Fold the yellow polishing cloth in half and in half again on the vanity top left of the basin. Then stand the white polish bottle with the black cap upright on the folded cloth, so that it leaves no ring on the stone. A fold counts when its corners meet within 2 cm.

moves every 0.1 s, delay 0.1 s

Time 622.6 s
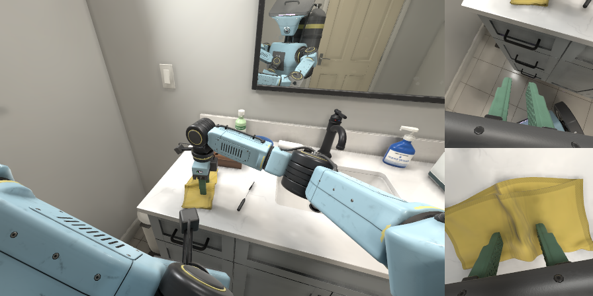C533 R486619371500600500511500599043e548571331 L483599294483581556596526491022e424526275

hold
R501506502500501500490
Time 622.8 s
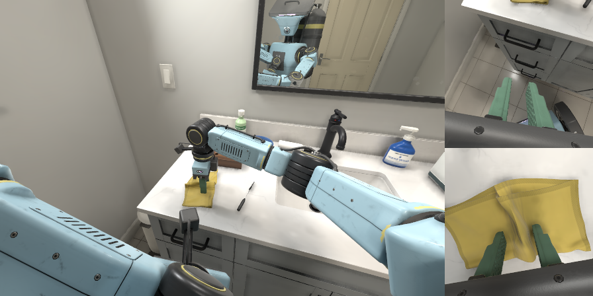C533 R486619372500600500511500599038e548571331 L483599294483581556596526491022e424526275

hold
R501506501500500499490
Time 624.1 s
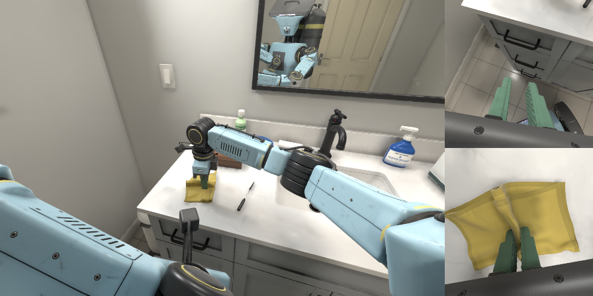C533 R486619373500600500511500599007e548571331 L483599294483581556596526491022e424526275

R501497502
R500487503503500500500
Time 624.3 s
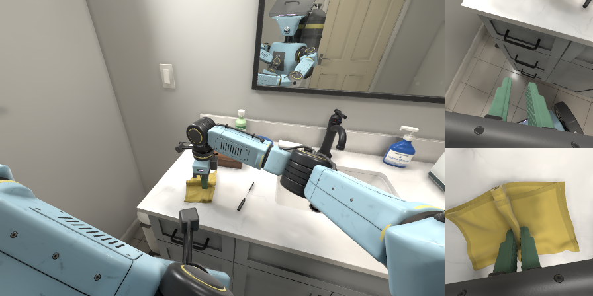C533 R486619373500600500512500599007e547571331 L483599294483581556596526491022e424526275

R499479505506500500500e505489504
R499479506506500499500
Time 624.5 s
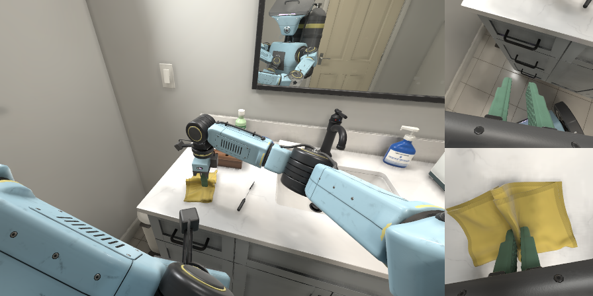C533 R486615373500600503512497599007e548570331 L483599294483581556596526491022e424526275

R499486505505500499500
R499492503
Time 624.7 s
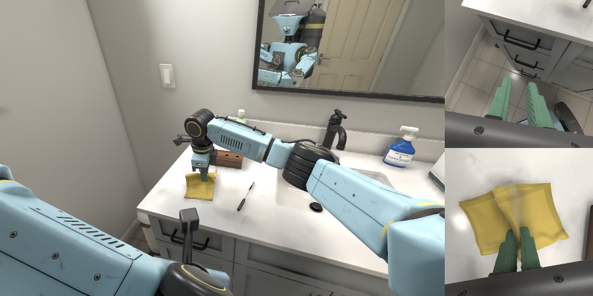C533 R486611375501600508512492599007e549567332 L483599294483581556596526491022e424526275

R500497501502500500500
hold
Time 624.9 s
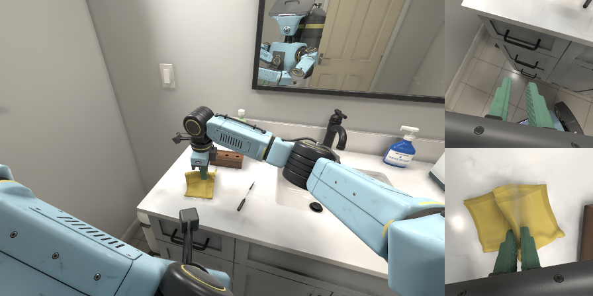C533 R486610375501600509512491599007e549566333 L483599294483581556596526491022e424526275

R500501500500500500500
hold
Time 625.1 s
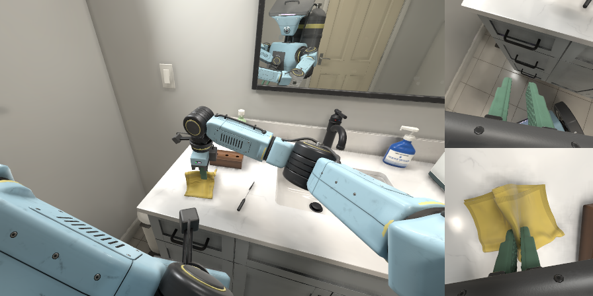C533 R486610375501599510512490599007e549566333 L483599294483581556596526491022e424526275

hold
R500496503502500500500
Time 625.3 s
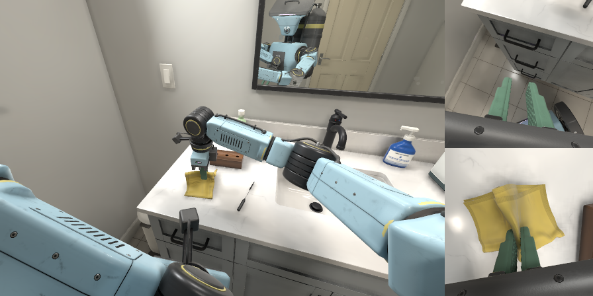C533 R486610375501600510512490599007e549566333 L483599294483581556596526491022e424526275

R499492508505500500500
R498487518509500499500
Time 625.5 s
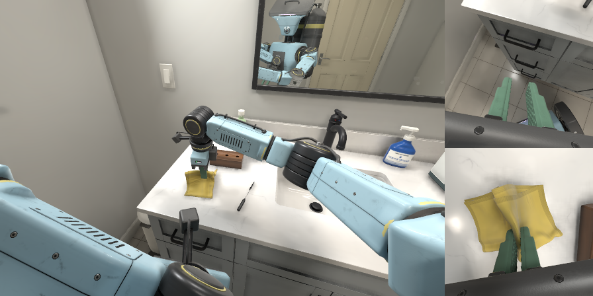C533 R486609376501599512512488599007e549566333 L483599294483581556596526491022e424526275

R497484526512499498500
R496484531513499499500
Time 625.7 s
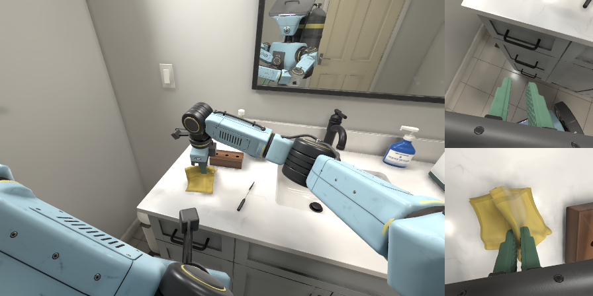C533 R485606381502598520511480597007e548565333 L483599294483581556596526491022e424526275

R496486532512500499500
R497490525510500499500
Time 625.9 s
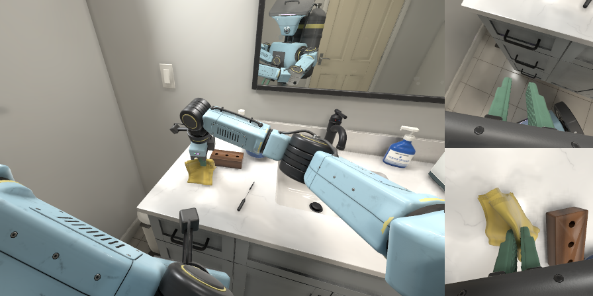C533 R484603388503596529511471595007e546562334 L483599294483581556596526491022e424526275

R498493515507500499500
R499498502504500500500
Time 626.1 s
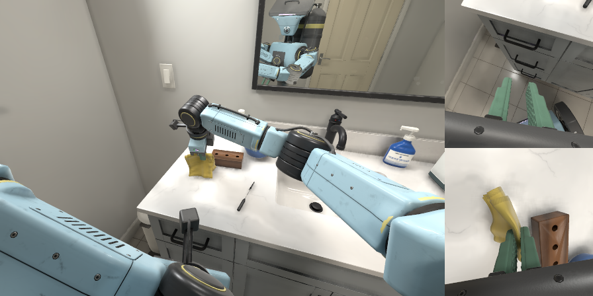C533 R484601393504594535510465593007e544560334 L483599294483581556596526491022e424526275

R499502490503500500500
R498507480504500500500
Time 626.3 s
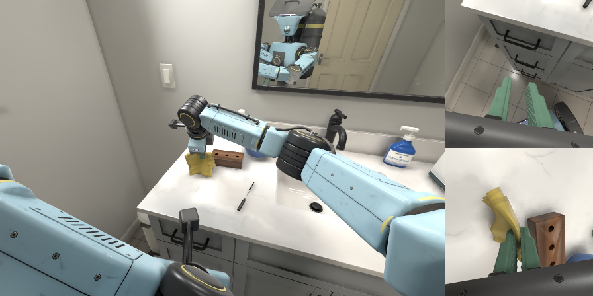C533 R484600392504593537510462592007e544560334 L483599294483581556596526491022e424526275

R497510473505500500500
R498512469505500499500
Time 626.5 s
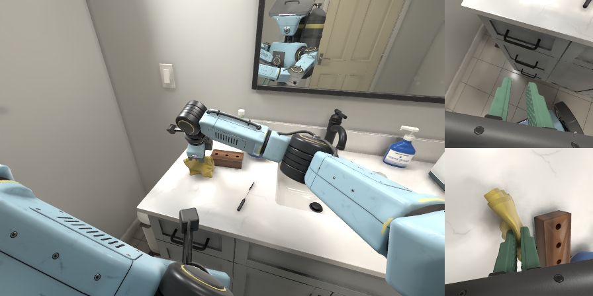C533 R483602387504591541510459591007e547562334 L483599294483581556596526491022e424526275

R497514467506500499500
R497515467506500499500
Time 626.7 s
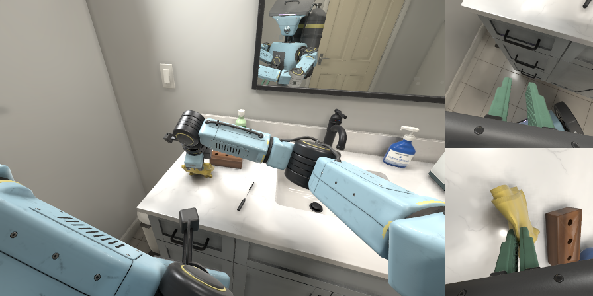C533 R482605380505589545510455589005e549566333 L483599294483581556596526491022e424526275

R497515466506499499500e505511496
R497515467505500499490e503510496
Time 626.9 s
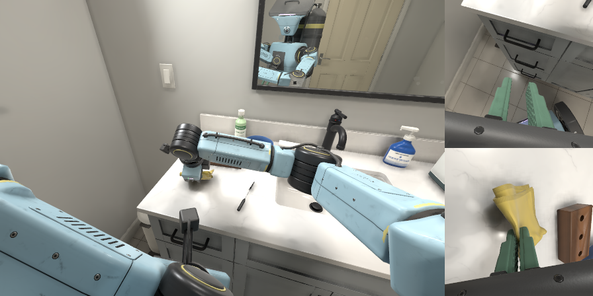C533 R482608373505587549509450586005e551569332 L483599294483581556596526491022e424526275

R497515468505500500500
R497513472505500500500
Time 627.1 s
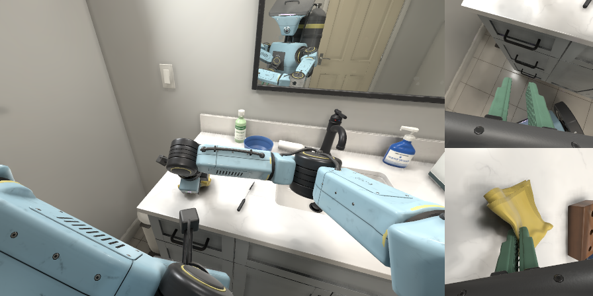C533 R481612366506585553509447584003e552571331 L483599294483581556596526491022e424526275

R497510476504500500500
R498506482503500499500
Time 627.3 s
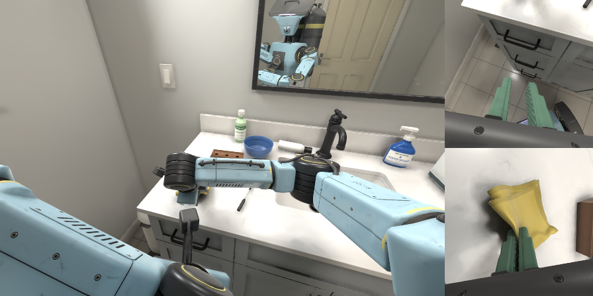C533 R480614360505583556509444582003e552574330 L483599294483581556596526491022e424526275

R499504486502500499525
R499502493501500500500
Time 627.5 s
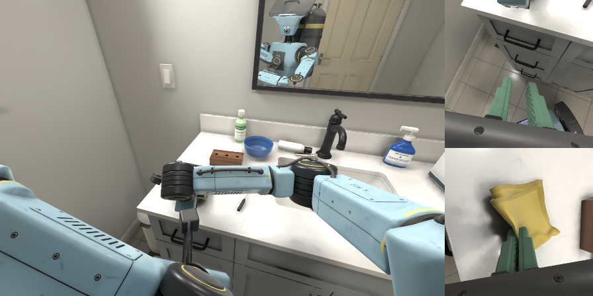C533 R480615356506581558509442581004e551576329 L483599294483581556596526491022e424526275

R500500498
hold
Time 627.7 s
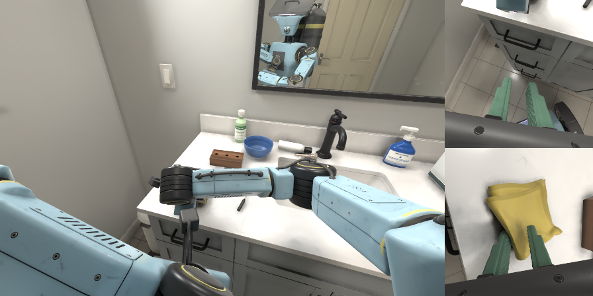C533 R480616355506581558509441580028e551576329 L483599294483581556596526491022e424526275

hold
R500499498
R499497496
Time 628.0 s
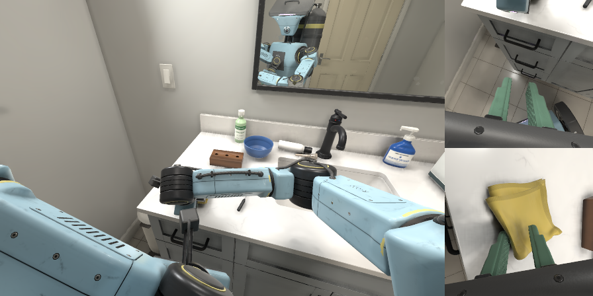C533 R480616355506581558509441581028e551576329 L483599294483581556596526491022e424526275

R499492493
R499486490
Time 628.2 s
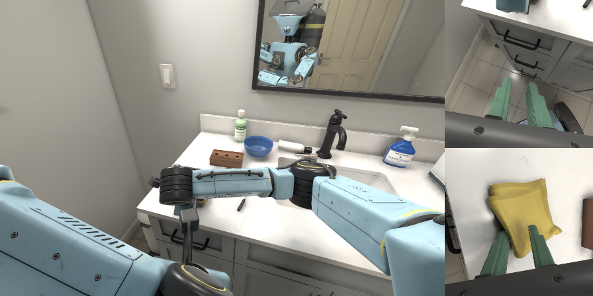C533 R480615354506581558509441581028e550576329 L483599294483581556596526491022e424526275

R499481486
R498478484e493489505
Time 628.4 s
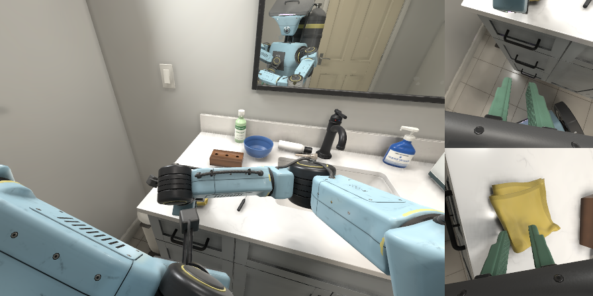C533 R479612352506581558509441581028e550576329 L483599294483581556596526491022e424526275

R498486490e495489505
R500495497 L500500500
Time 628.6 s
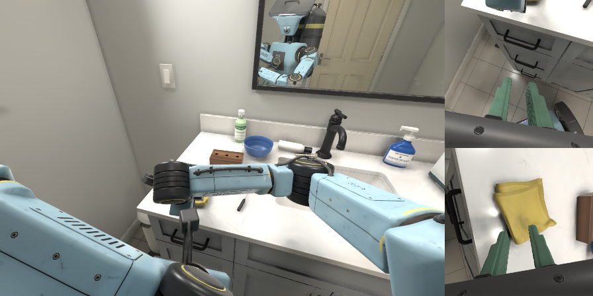C533 R479607349506581558509441580028e548574330 L483599294483581556596526491022e424526275

hold
hold
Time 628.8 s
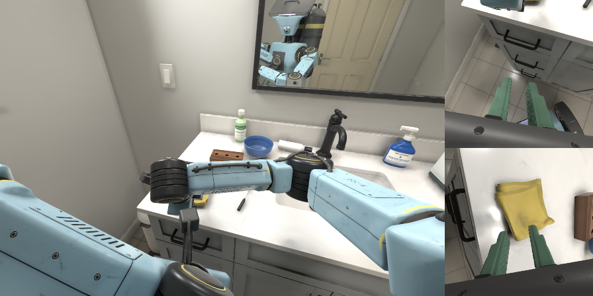C533 R479606348506581558509441581028e548572330 L483599294483581556596526491022e424526275

R501501504497500500496
R502501508494500500490e506492503
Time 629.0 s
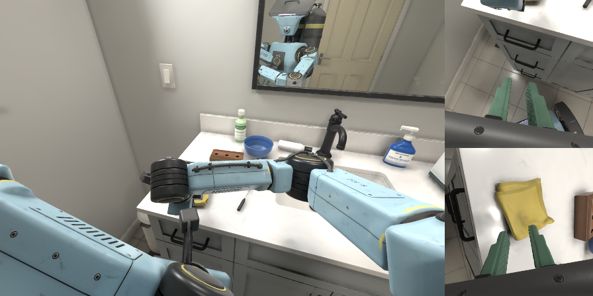C533 R479606348506581558509441581028e548572330 L483599294483581556596526491022e424526275

R504502514490500501500
R506502518486500501495
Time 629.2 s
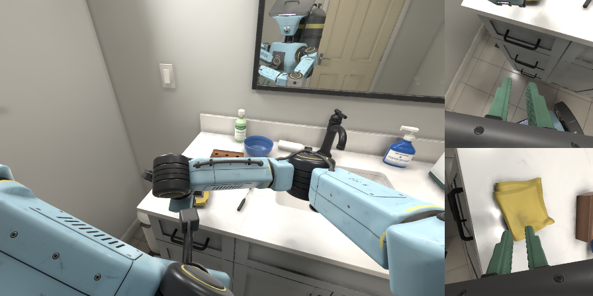C533 R479606349506584555509445583018e549571331 L483599294483581556596526491022e424526275

R508502521483500501500
R507501521483501502495
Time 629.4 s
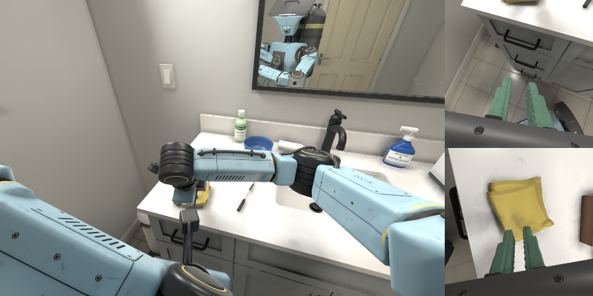C533 R481607353505589546509454588013e552570332 L483600294483581556596526491022e424526275

R507501521483501502500
R507500521483500502494
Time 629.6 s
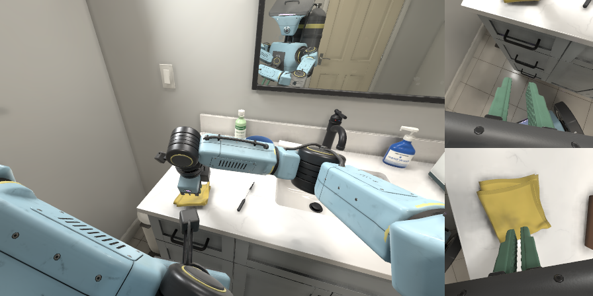C533 R482607358504594533510466594006e553568332 L483600294483581556596526491022e424526275

R507500522483500502500
R507501520485500502500
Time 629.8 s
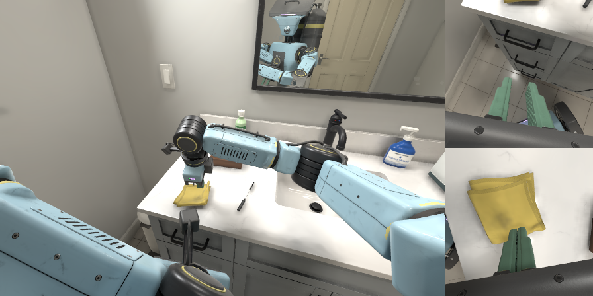C533 R484607363503598521511479597000e554567332 L483600294483581556596526491022e424526275

R506506517488500501500
R507510514491500501500
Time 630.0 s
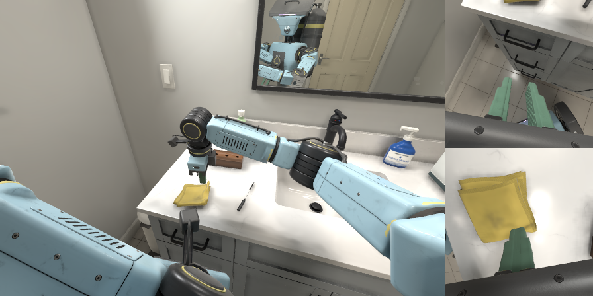C533 R486607367501600508511492599000e552566333 L483600294483581556596526491022e424526275

R506515509
R506517505499500500500
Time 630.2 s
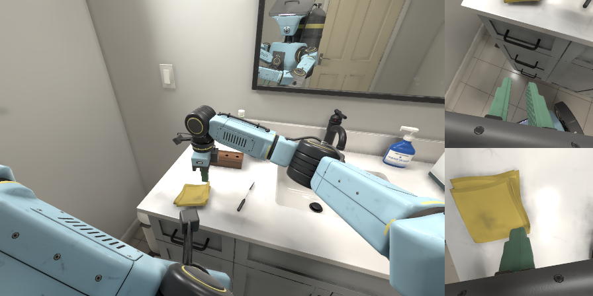C533 R487609370500600501511499599000e551566333 L483600294483581556596526491022e424526275

R505517501
R504515500
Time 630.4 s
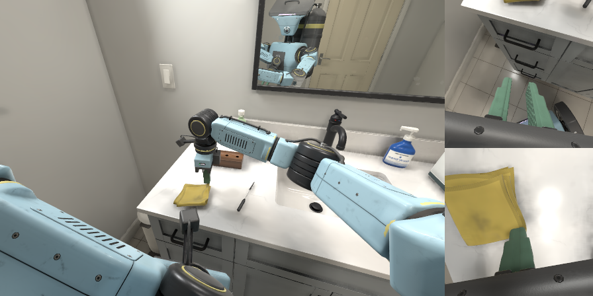C533 R488613371500600500511500599000e551567332 L483600294483581556596526491022e424526275

R503512499
R502509499
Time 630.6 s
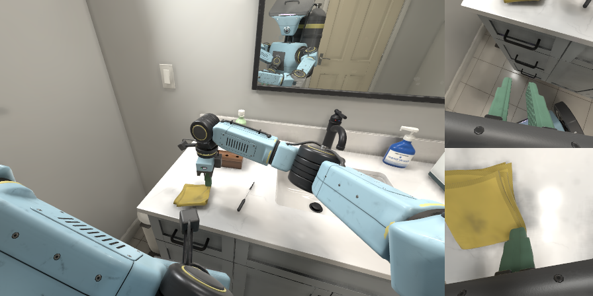C533 R489617371500600500511500599000e552569332 L483600294483581556596526491022e424526275

R501506500
R501504500
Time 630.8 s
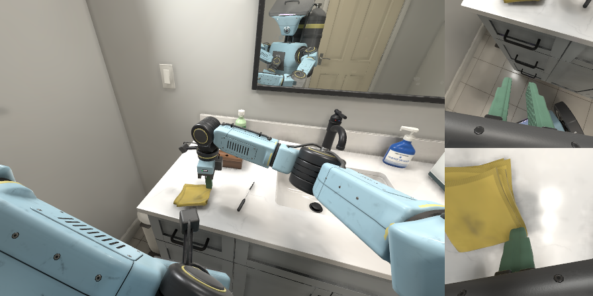C533 R490619371500600500511500599000e553570332 L483600294483581556596526491022e424526275

R501504500
hold
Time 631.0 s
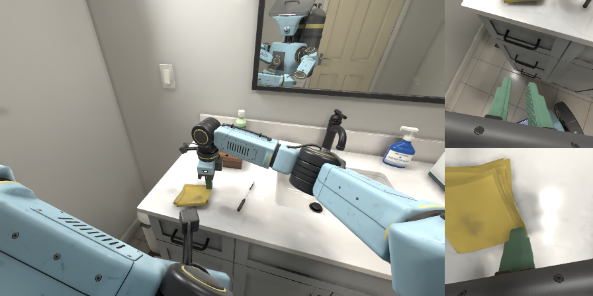C533 R490619371500600500511500599000e553570332 L483600294483581556596526491022e424526275

R501501500
R501497500
